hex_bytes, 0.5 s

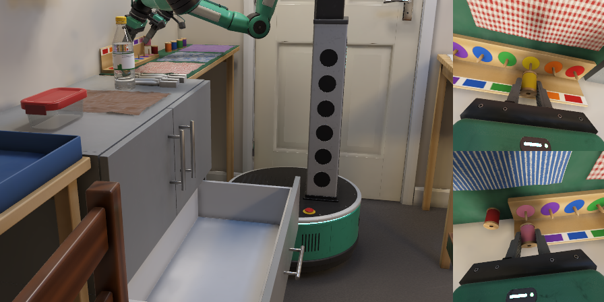R -336 252 2215, -59 81 7, -11 1 -99, 29. L -386 252 1989, -46 88 10, -21 0 -98, 30. Base. Camera 1127, 0 32 95, 100 0 0

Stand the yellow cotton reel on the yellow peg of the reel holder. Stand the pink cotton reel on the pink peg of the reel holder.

88D7FF825800800800C7A8407F788B800800800C63800800800
